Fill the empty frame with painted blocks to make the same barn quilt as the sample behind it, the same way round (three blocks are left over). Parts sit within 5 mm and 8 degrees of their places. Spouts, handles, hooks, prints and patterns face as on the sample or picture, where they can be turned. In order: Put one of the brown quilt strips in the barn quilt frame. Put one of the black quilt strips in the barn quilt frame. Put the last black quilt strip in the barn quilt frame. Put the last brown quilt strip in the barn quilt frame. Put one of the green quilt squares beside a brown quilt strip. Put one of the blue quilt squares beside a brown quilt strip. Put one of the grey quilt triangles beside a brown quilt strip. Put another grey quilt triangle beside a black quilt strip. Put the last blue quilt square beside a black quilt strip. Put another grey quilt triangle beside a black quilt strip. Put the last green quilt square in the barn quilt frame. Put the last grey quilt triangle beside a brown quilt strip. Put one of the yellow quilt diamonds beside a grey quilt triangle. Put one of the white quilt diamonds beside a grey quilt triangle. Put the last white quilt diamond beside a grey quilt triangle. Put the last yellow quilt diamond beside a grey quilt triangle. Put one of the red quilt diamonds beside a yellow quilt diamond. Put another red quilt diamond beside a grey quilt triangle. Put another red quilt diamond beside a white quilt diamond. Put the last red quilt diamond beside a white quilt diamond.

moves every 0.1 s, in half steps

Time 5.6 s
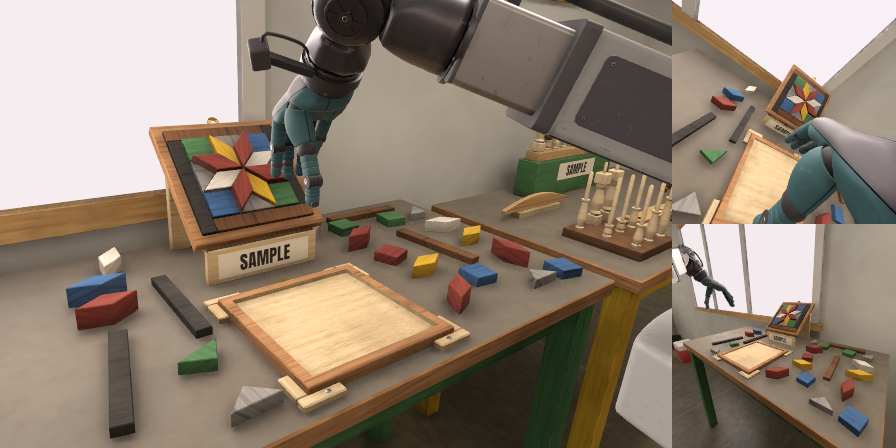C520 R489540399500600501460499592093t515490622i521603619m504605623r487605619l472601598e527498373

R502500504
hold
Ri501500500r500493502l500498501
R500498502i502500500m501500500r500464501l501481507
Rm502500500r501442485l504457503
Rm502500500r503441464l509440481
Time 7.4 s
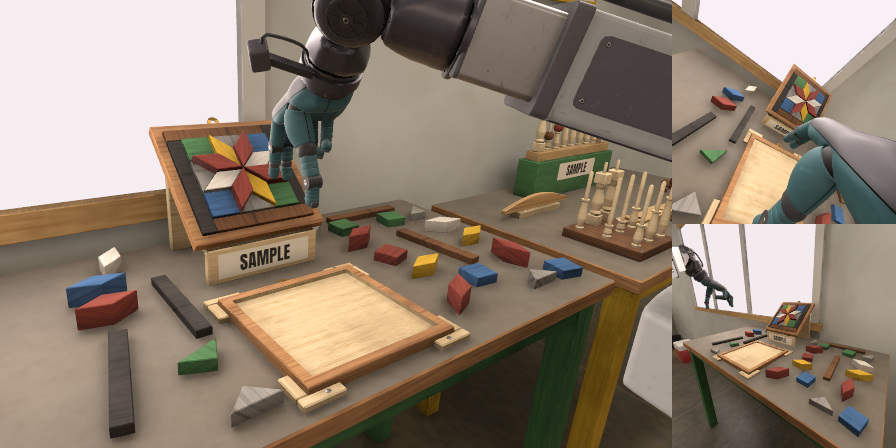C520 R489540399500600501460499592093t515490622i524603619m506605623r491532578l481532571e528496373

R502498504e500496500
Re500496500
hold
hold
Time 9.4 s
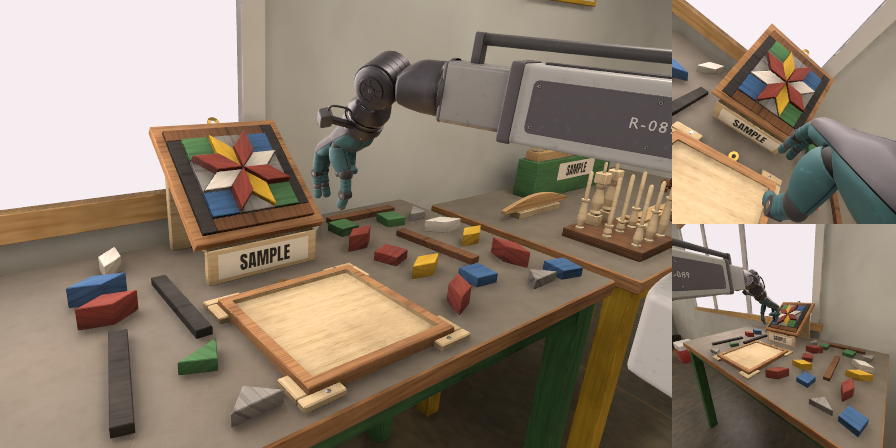C520 R501563463500600500451500587050t515515622i524580623m506580623r492531577l482532570e538513425

R518536601502496500500t500499500i500502500m500502500
R518536599502496500500t500497500r500500501
R518534599500496500500i500501500
R518534599500496500500
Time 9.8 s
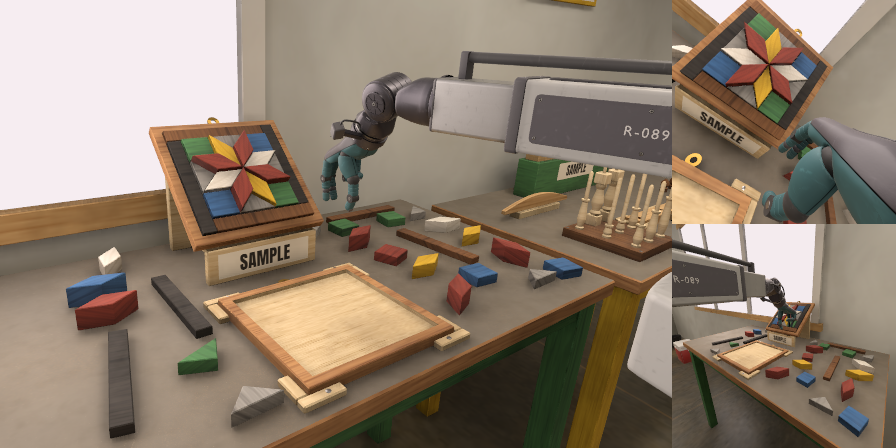C520 R505570482501600500448501586055t515513622i524583623m506583623r492532578l482532571e541520444

R518536599502496500500
R520534599502496502500
R520534599500496502500
R518534599500496500500
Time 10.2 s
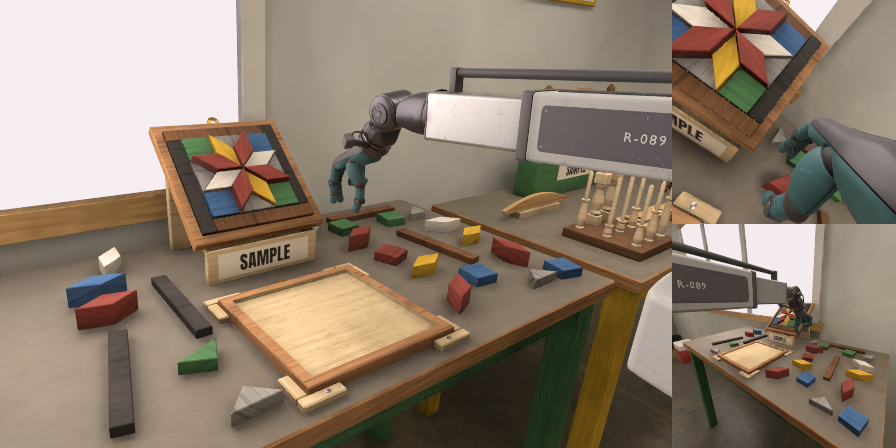C520 R509579506500600499445501584055t515512622i524582623m506583623r492531578l482532571e543526464

R518534599502496500500
R520536597502496500500
R520534599
R518534597500496500500
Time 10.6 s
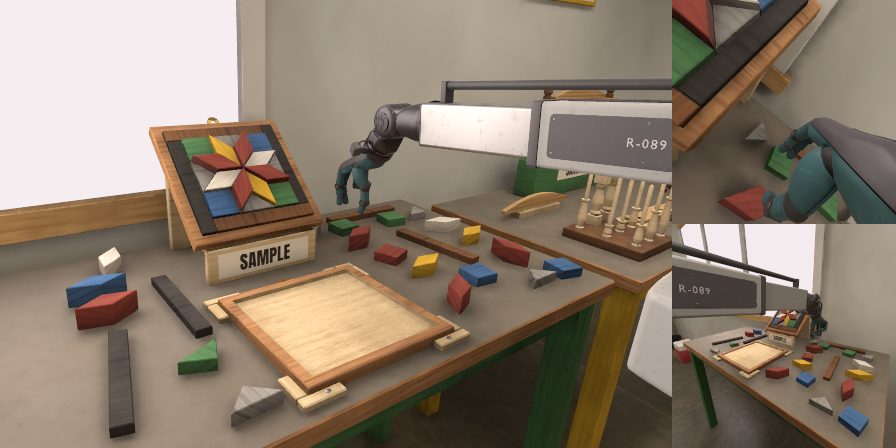C520 R513587528501600500443501582055t515512622i524582623m506583623r492531578l482532571e546533484

R518534593
R518530585502496502500
R515522569
R510516550
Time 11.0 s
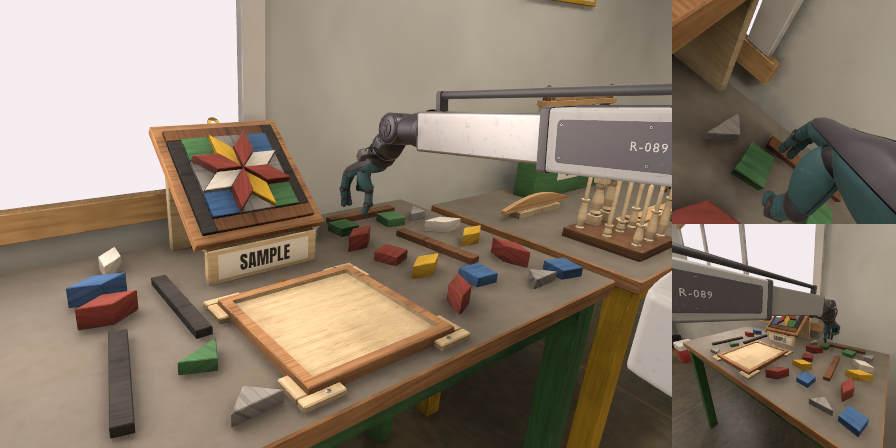C520 R516593545500600500441500580055t515512622i524582623m506583623r492531578l482532571e548539502

R507510526500500500500
hold
hold
R500498500
hold
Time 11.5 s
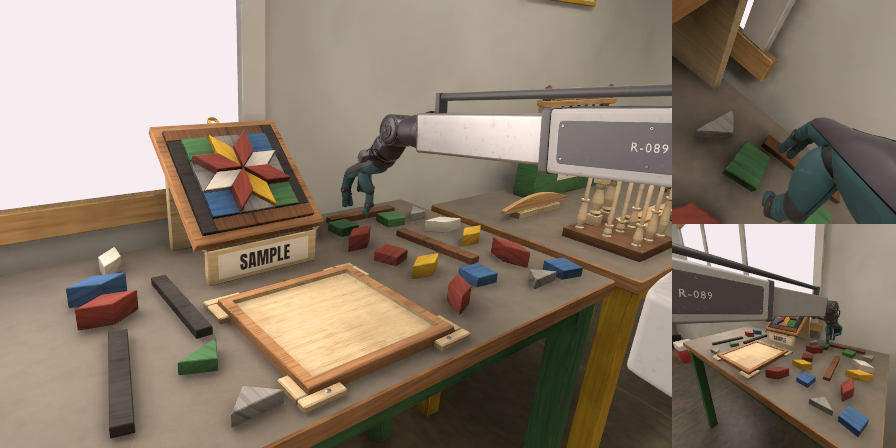C520 R517594547500600500441500580055t515512622i524582623m506583623r492531578l482532571e549540505

hold
B504498500
B514490500
B526481500
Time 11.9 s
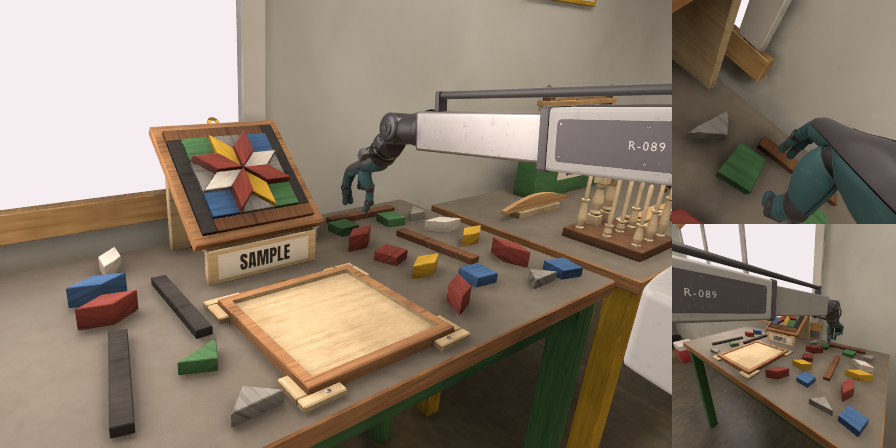C520 R518593550500600500441500580055t515512622i524582623m506583623r492531578l482532571e549540508

B536475500
B538474500
B533477500
B523484500
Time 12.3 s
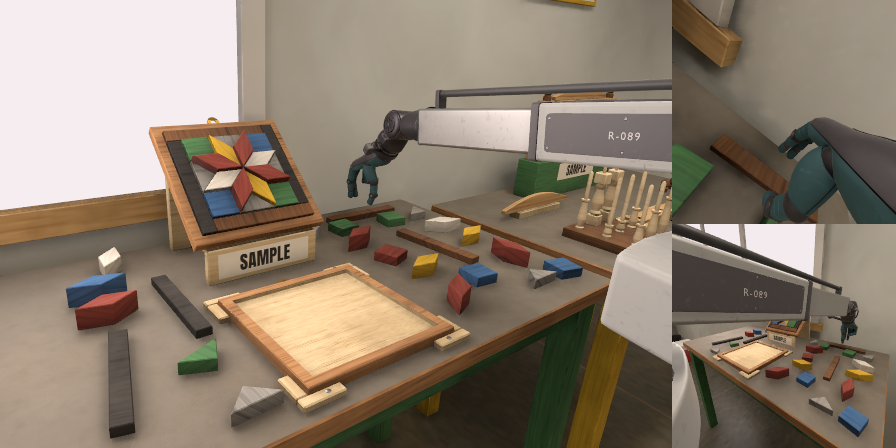C520 R521594570500600500441500580055t515512622i524582623m506583623r492531578l482532571e553540526

hold
hold
hold
hold
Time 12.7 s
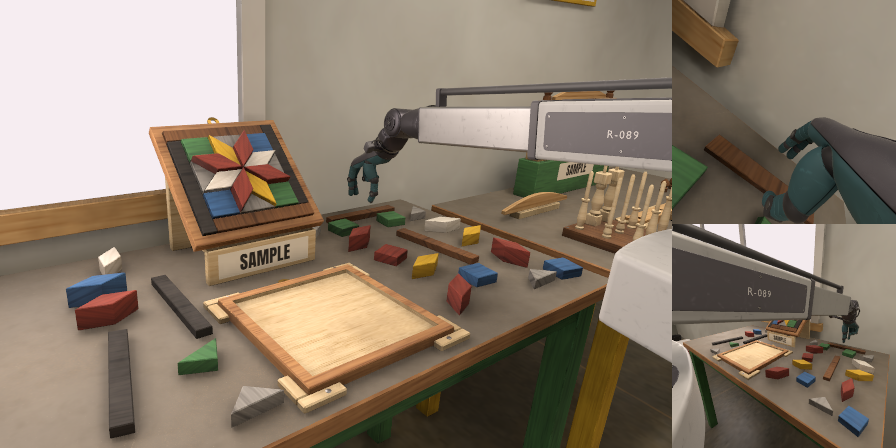C520 R521593570500600500441500580055t515512622i524582623m506583623r492531578l482532571e553540529

hold
hold
hold
R502502500
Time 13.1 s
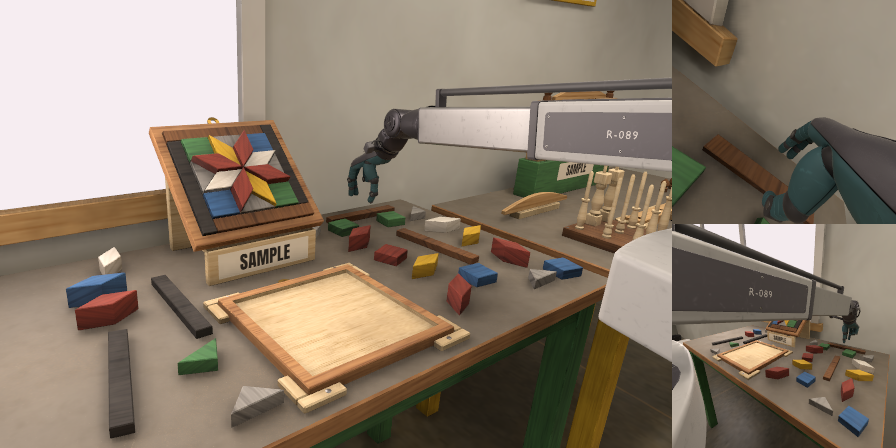C520 R521594571500600500441500580055t515512622i524582623m506583623r492531578l482532571e553540529

R502518504t500503500i500496500m500496500
R502534506t500507500i500493500m500493500
R502540506t500510500i500490500m500490500
R502540504t500509500i500490500m500489500
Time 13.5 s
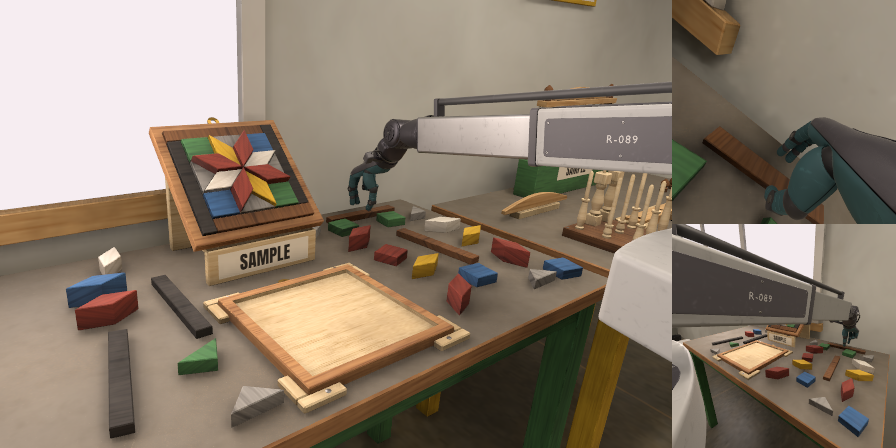C520 R522601571500600500441500580039t515520622i524574623m506574623r492531578l482532571e553546530

R502532502t500506500i500489500m500489500
R502520500t500504500i500494500m500495500
R502510500t500505500i500495500m500495500
Rt500503500
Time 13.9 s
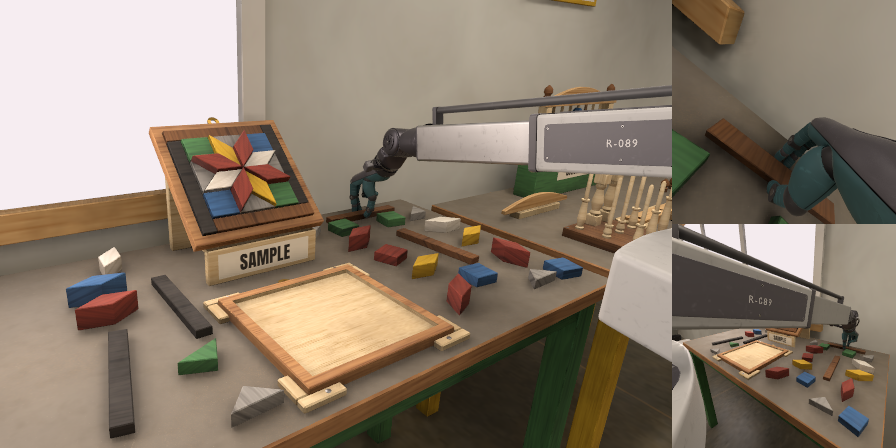C520 R522605571500600500441500580025t515525622i524565623m506565623r492531578l482532571e553550530

Rt499500500m500499500
Rt500506498i499496499m500498499r500499498l501500499
Rt501512497i499493499m500495498r500499496l501499497
Rt502516495i499492498m500493497r500499496l502499496
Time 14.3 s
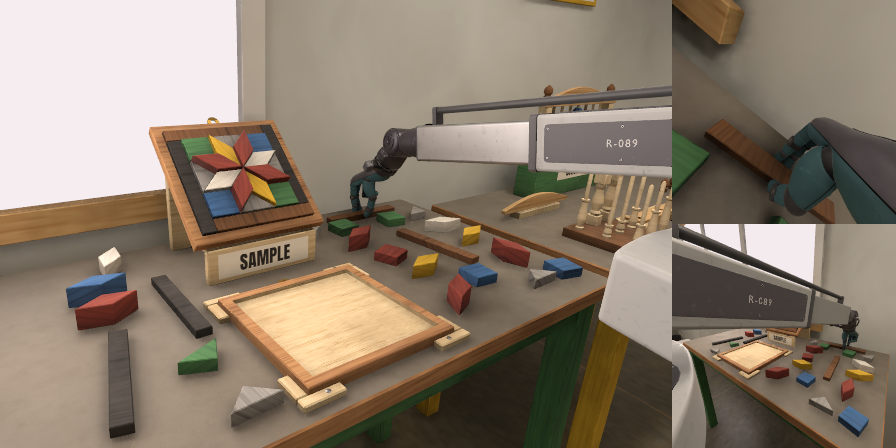C520 R522605571500600500441500580023t515526622i524564623m506565623r492531576l482531569e553550530

Rr500499496l502499496
Rt502516495i499491498m500492497r500499496l502500496
Rt501515496r500499496l502500496
Rr500499496l501500496
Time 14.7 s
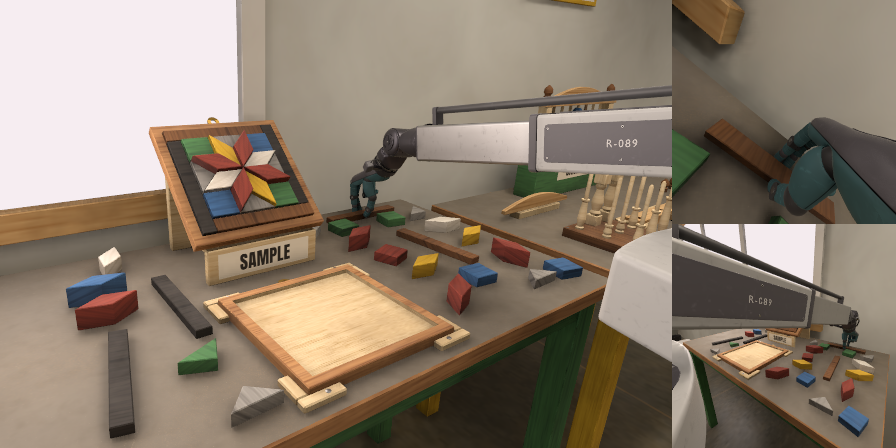C520 R522605571500600500441500580022t515527622i524564623m507564622r492529572l483530563e553550530

Rr500499496l501499496
R502498502r500499496l501500497
Rt502516495r500499496l501500497
R502500502r500499496
hold
